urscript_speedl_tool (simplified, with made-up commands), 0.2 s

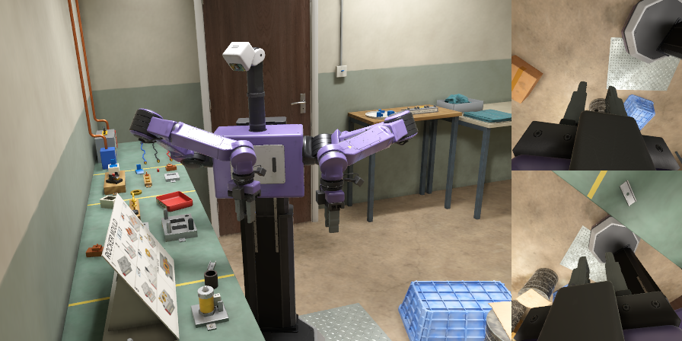R -58 592 1350, 0 100 0, -87 0 49, 28. L 205 593 1263, 0 100 0, -12 0 99, 32. Base. Camera 755, -1 31 95, 100 4 0

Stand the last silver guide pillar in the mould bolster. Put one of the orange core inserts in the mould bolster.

right: speedl(in_tool([-0.006, 0.003, -0.002, 0.00, 0.01, 0.00]), a=5)
right: rq_move(179)
left: speedl(in_tool([-0.002, 0.007, -0.003, 0.01, 0.02, 0.00]), a=5)
left: rq_move(168)
set_base([0.285, -0.001, -0.03])
